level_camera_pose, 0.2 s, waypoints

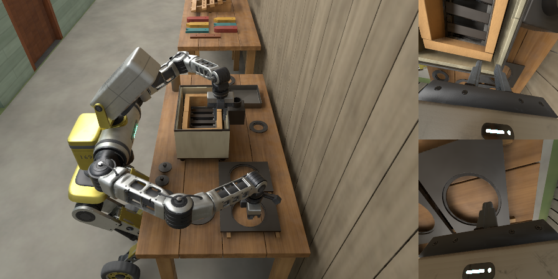R 155 1008 649, 0 100 0, 0 0 -100, 0. L 43 820 1034, 0 100 0, 100 0 0, 29. Base. Camera 1065, 0 68 73, 100 1 0
R539752412500600500500500400000 L511705508500600500600500500029 B500500500

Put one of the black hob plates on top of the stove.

hold
